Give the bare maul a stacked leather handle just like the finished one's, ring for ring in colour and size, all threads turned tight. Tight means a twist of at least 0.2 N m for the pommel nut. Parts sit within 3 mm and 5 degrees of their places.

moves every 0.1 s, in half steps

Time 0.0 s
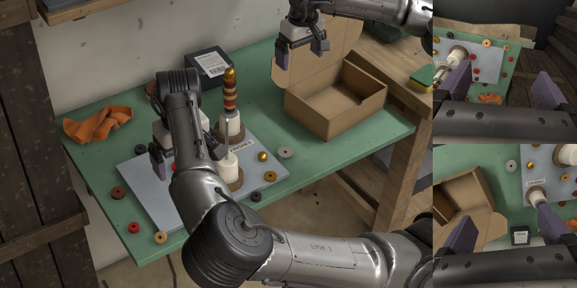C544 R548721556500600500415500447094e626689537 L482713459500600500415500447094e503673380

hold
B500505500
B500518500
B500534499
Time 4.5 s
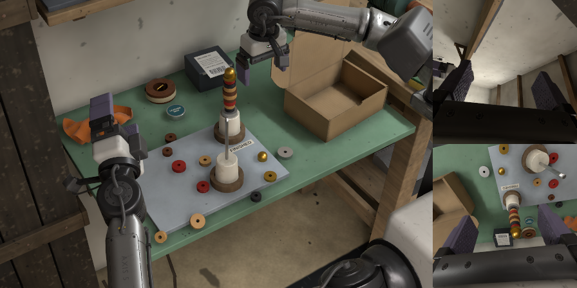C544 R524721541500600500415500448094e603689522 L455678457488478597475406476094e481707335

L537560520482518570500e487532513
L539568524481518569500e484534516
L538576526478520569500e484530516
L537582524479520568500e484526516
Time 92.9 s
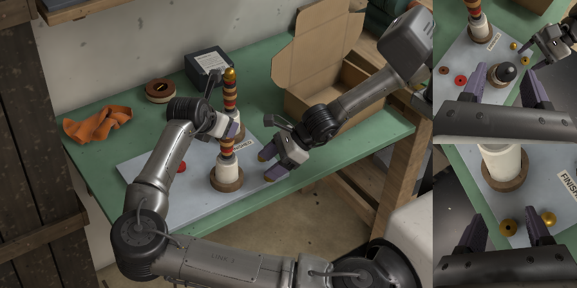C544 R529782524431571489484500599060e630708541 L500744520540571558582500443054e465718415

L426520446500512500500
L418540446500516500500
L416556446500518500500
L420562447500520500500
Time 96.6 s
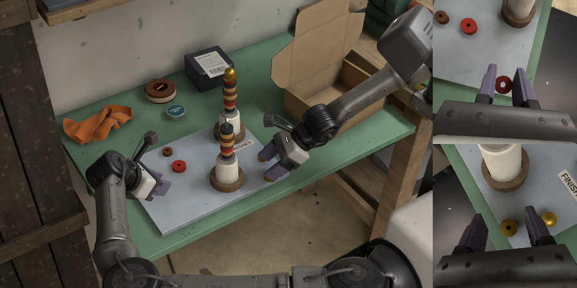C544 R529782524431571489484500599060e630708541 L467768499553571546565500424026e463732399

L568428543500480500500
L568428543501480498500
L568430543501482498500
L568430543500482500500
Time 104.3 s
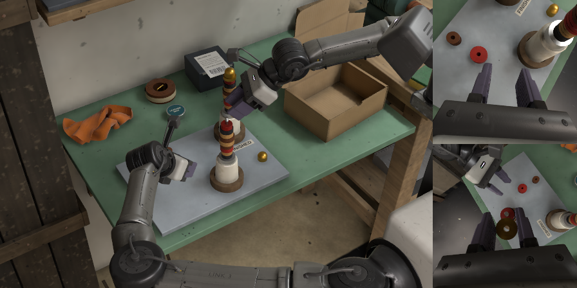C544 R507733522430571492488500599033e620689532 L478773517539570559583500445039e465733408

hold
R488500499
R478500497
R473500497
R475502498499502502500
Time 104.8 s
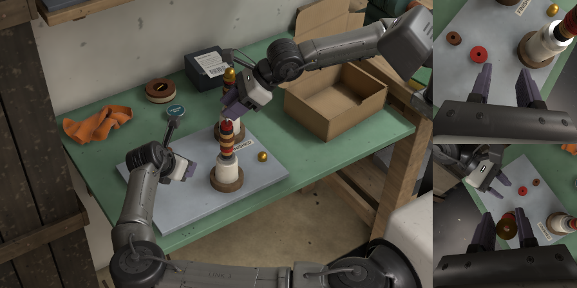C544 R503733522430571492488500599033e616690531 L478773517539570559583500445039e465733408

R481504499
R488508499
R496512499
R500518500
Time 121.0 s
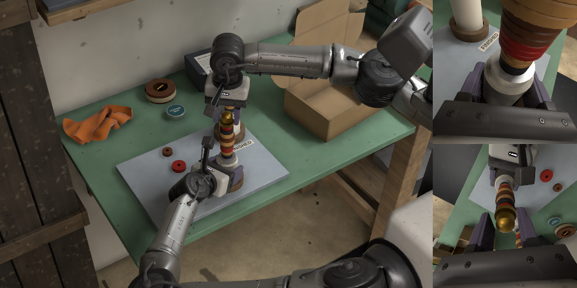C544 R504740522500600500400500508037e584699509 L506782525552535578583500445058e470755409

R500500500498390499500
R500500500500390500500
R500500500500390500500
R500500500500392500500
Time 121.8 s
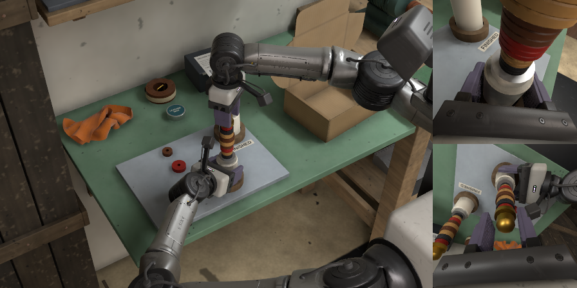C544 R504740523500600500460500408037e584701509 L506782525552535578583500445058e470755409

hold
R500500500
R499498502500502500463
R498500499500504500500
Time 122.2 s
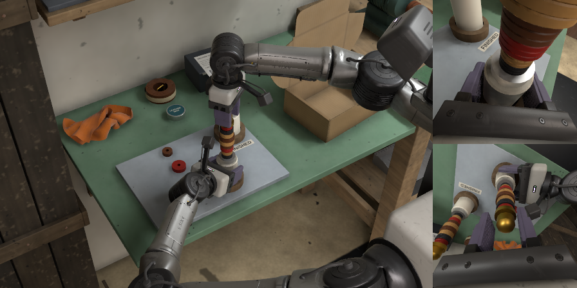C544 R504740523500600500459500409037e584701509 L506782525552535578583500445058e470755409

R498500499500508500500
R500500500500514500500
R500500500500526500500
R500500500500544500500
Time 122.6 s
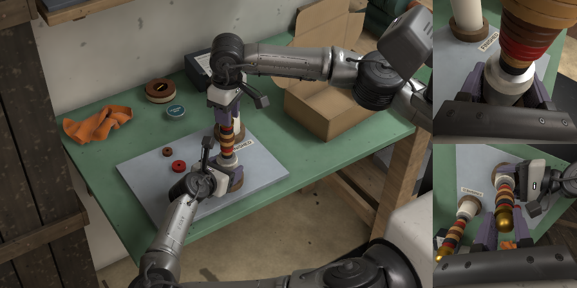C544 R504740522500600500446500416026e584701509 L506782525552535578583500445058e470755409

R500500500500562500500
R500500500500584500500
R500500500500600500500
R500500500500608500500
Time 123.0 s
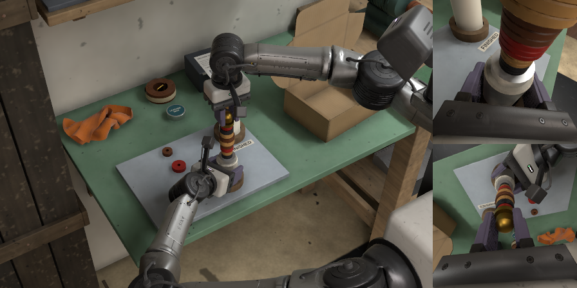C544 R504740522500600500407500464026e584701509 L506782525552535578583500445058e470755409

R500500500500610500500
R500500500500610500500
R500500500500610500500
R500498500500610500500e501488496
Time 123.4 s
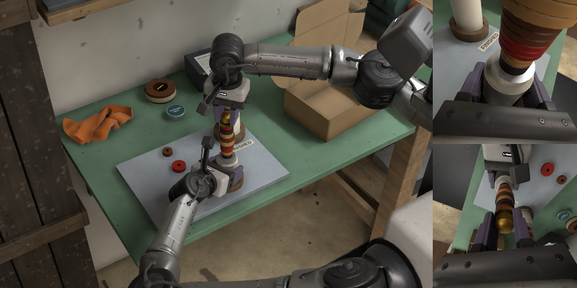C544 R504740522500600500406500533026e584700509 L506782525552535578583500445058e470755409

R500498500500610500500
R502498501500610500500
R502498501500610500500
R500498500500610500500
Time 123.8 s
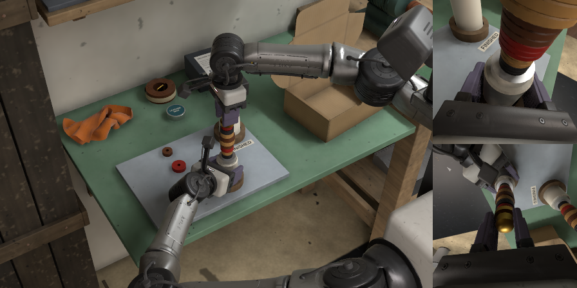C544 R504740522500600500468500595026e584698508 L506782525552535578583500445058e470755409

R500498500500610500500
R500498500500610500500
R500498500500612500500
R500498500500612500500
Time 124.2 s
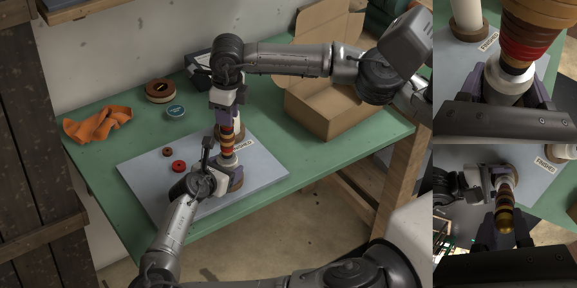C544 R504740522500600500537500593026e584697508 L506782525552535578583500445058e470755409

R500498500500610500500
R500498500500608500500
R500498500500610500500e497488493
R500498500500610500500
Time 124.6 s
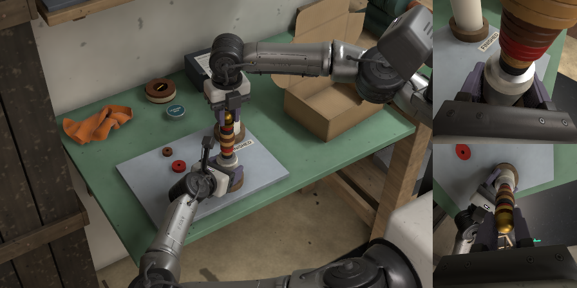C544 R504740522500600500596500528026e584696507 L506782525552535578583500445058e470755409

R500498500500610500500
R500498500500610500500
R500498500500610500500
R500498500500610500500
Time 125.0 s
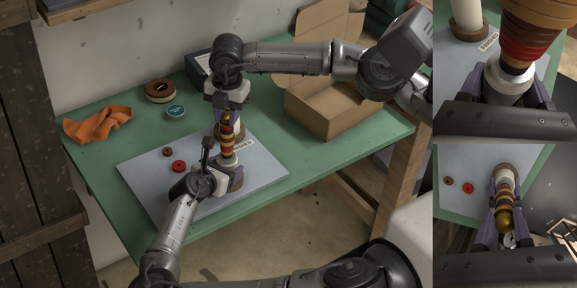C544 R504740522500600500587500450026e584694506 L506782525552535578583500445058e470755409

R500498500500610500500
R500498500500610500500
R500498500500608500500
R500498500500594500500
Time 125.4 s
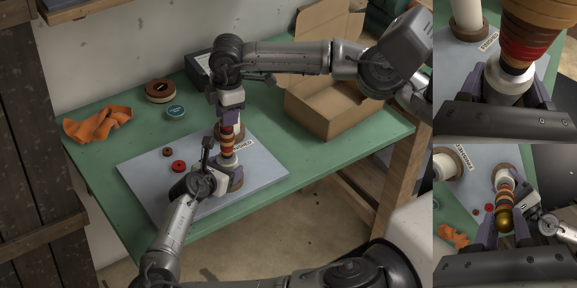C544 R504740522500600500526500403026e584693505 L506782525552535578583500445058e470755409

R500498500500572500500
R500498500500542500500
hold
hold
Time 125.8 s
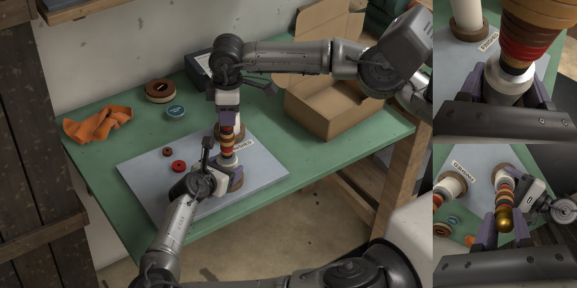C544 R504740522500600500500500400026e583692504 L506782525552535578583500445058e470755409

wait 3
R501496503
hold
hold
R500496500500496500511
R500496500500492500500
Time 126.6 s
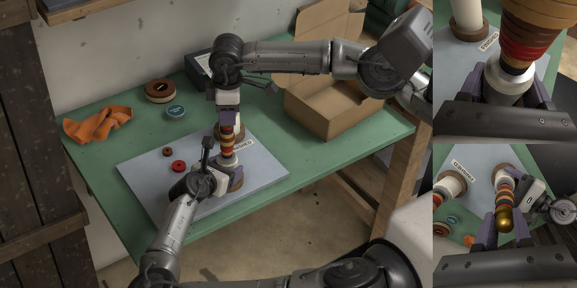C544 R504740522500600500503500400026e583692505 L506782525552535578583500445058e470755409

R500496500500484500500
R500498500500474500500
R500498500500456500500e499496497
R500502500500438500500
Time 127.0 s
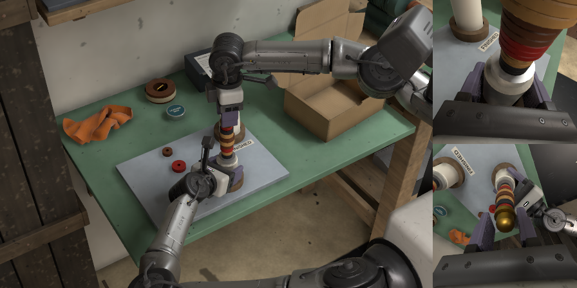C544 R504740523500600500521500402037e584692505 L506782525552535578583500445058e470755409

R500500500500416500500
R500502500500400500500
R500500500500392500500
R500500500500390500500
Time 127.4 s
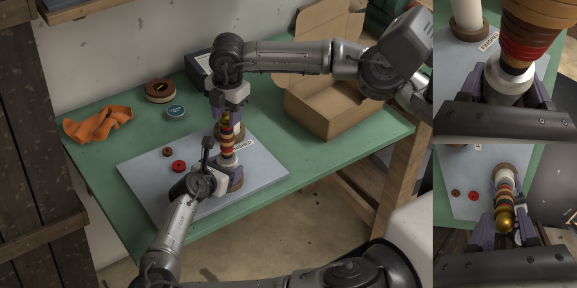C544 R504740523500600500584500447037e584693506 L506782525552535578583500445058e470755409

R500500500500392500500
R500502500500390500500
R500500500500390500500
R500500500500390500500
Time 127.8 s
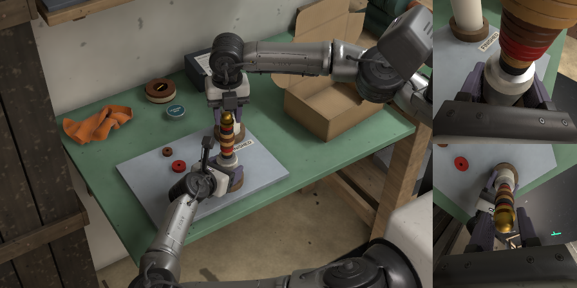C544 R504740523500600500597500524037e584695507 L506782525552535578583500445058e470755409

R500500500500390500500
R500500500500390500500
R500500500500390500500
R500500500500390500500
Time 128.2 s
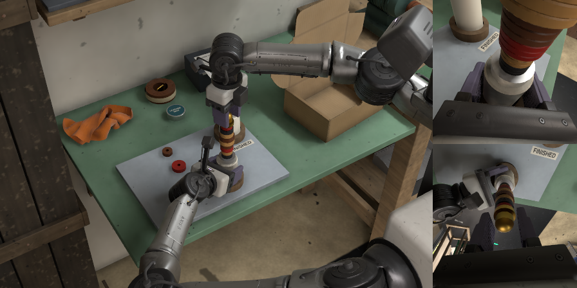C544 R504740523500600500559500581037e584697507 L506782525552535578583500445058e470755409

R500500500500390500500
R500500500500390500500
R500500500500390500500
R500500500500390500500
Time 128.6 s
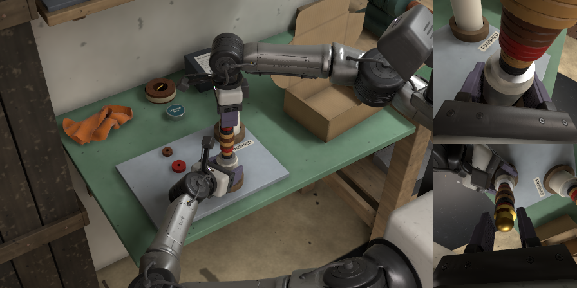C544 R504740523500600500472500596037e584698508 L506782525552535578583500445058e470755409

R500500500500390500500
R500500500500390500500
R500500500500390500500
R500500500500390500500
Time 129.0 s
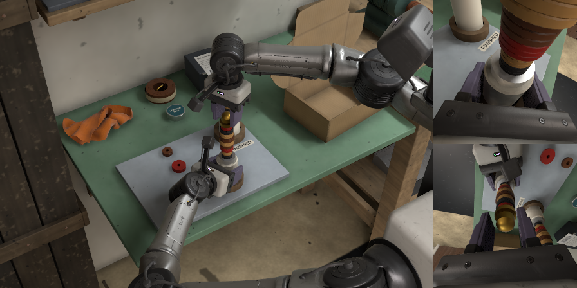C544 R504740523500600501412500547037e584700509 L506782525552535578583500445058e470755409

R499500502500390500500
R500500500498390499500
R500500500498390499500e498498496
R498500499500390500500
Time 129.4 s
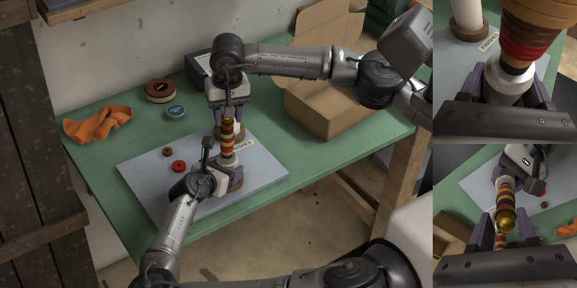C544 R504740523500600500405500468037e584700509 L506782525552535578583500445058e470755409

R500498500502390501500
R500500500500392500500
R500500500500406500500
R498500499500428500500
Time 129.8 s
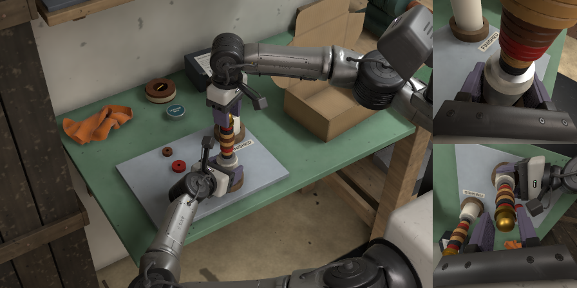C544 R504740523500600500444500417037e584701509 L506782525552535578583500445058e470755409

R500500500500460500500
hold
R500500500500498500500
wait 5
R500502500
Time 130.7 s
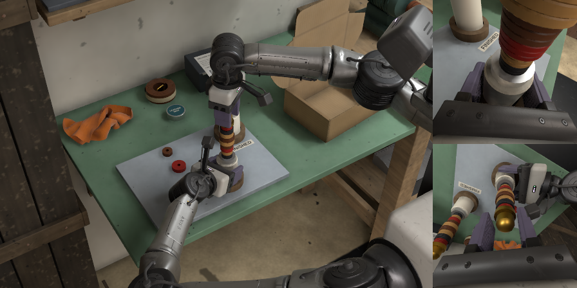C544 R504740523500600500460500408037e584701509 L506782525552535578583500445058e470755409

hold
hold
hold
R500500500500504500463
R500500500500508500500
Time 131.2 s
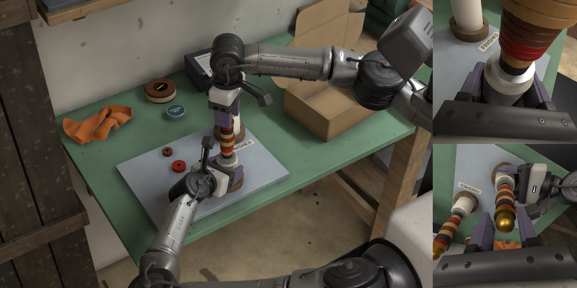C544 R504740522500600500459500409037e584701509 L506782525552535578583500445058e470755409

R500500500500516500500
R500500500500526500500
R500500500500542500500
R499500502500560500500
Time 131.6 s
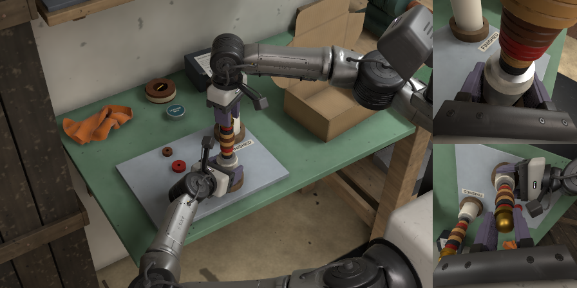C544 R504740522500600500446500416026e584701509 L506782525552535578583500445058e470755409

R499500502500584500500
R500500500500602500500
R500500500500608500500
R502500501500610500500
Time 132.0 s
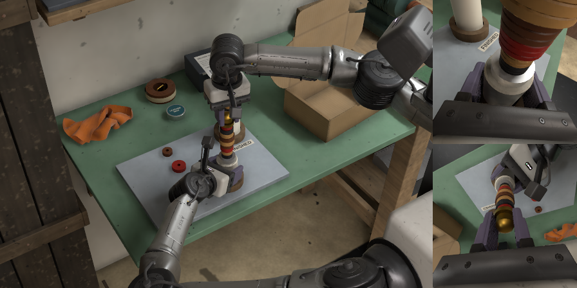C544 R504740522500600500404500473026e584701509 L506782525552535578583500445058e470755409

R502500501500610500500
R500500500500610500500
R500500500500610500500
R500500500500612500500
